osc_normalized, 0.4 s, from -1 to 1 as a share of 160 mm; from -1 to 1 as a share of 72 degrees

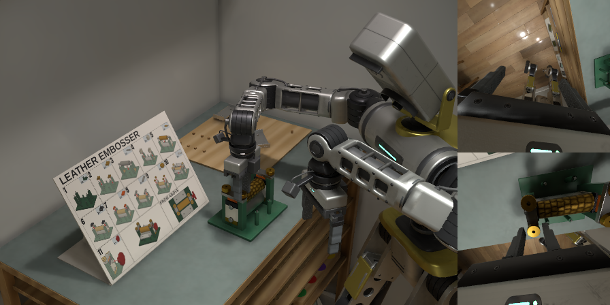R 409 -196 134, 0 0 -100, -77 -64 0, 34. L 369 165 263, 0 0 -100, 0 -100 0, 110. Base. Camera 862 1045 1045, -27 -81 -51, -95 32 -1

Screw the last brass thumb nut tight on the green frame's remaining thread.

[0.000, 0.000, 0.000, 0.001, -0.001, 0.699, 0.37, 0.000, 0.000, 0.000, 0.000, 0.000, 0.000, -1.00, 0.000, 0.000, 0.000]
